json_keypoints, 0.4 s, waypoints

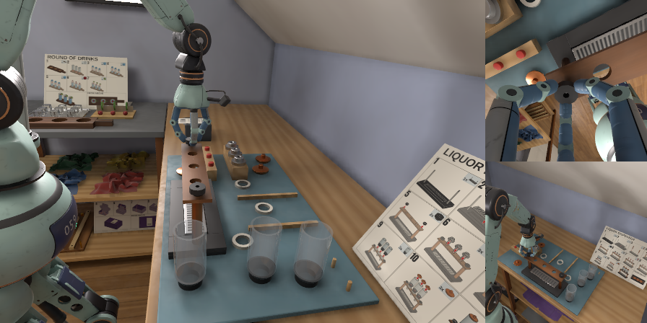R 363 124 172, -1 0 -100, -82 -58 0, 25, tips 0 -21 145, 18 10 146, -19 10 146. Base. Camera 328 -634 449, 21 89 -41, 98 -20 7
{"arm": {"points": [363.6, 123.4, 291.6, 381.5, 136.7, 171.5, 344.4, 110.5, 171.7], "thumb": [0.0, -20.7, 145.3], "index": [17.6, 10.1, 145.5], "middle": [-18.7, 10.0, 145.8]}, "base": [0.0, 0.0, 0.000]}

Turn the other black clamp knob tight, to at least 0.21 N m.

{"arm": {"points": [363.2, 123.7, 292.4, 378.7, 144.8, 172.3, 346.3, 102.7, 172.5], "thumb": [0.0, -23.6, 145.6], "index": [20.4, 11.8, 145.8], "middle": [-21.5, 11.5, 146.0]}, "base": [-0.1, 0.0, 0.000]}
